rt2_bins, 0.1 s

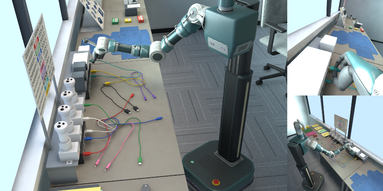R 466 -695 124, 35 -25 -90, -59 -81 0, 1, tips 17 35 106, 19 56 108, 7 45 63, -10 43 56, -22 42 51. Base. Camera 1247 1087 1168, -45 -69 -57, -82 57 -5

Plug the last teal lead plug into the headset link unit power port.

0 130 127 128 128 128 128 255 128 128 128 128 128 128 128 128 128 128 128 128 128 128 128 128 128 128
